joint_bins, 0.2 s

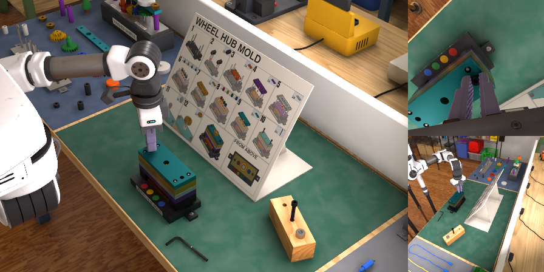R joints -86 88 79 130 84 99 162, 580 135 994, 1 -1 -100, 43 90 0, 11. Torso joints 678. Base. Camera 56 -748 1861, 47 61 -64, 79 -61 0

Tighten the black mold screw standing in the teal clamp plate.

128 130 129 128 128 126 91 51 128 128 128 128
